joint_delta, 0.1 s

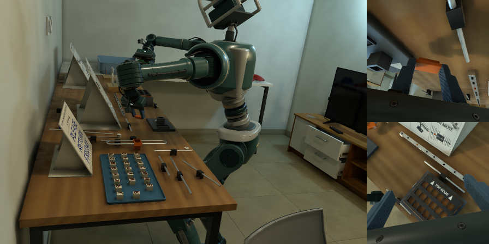R joints 96 36 -99 45 136 -86 -86, 607 -243 213, -2 64 -77, 100 3 1, 110. L joints 80 58 -103 116 97 -43 143, 388 119 52, 3 -58 -81, 100 6 0, 39. Torso joints 352. Base. Camera -354 1438 509, 34 -89 -30, -91 -39 11

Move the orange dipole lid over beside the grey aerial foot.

R500501500501500500500500 L483492490486488519491490 B500500500
